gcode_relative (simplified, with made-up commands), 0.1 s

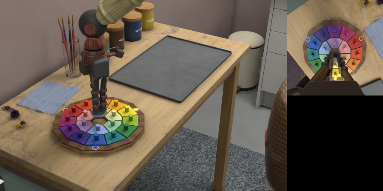R 740 90 933, 1 0 -100, 69 -72 1, 13. Base. Camera 339 1233 1721, 18 -83 -53, -98 -21 0

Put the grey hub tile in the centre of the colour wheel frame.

G91 G1 X0.2 Y-0.3 Z-2.5 A0.0 B0.0 C0.2 S0.2
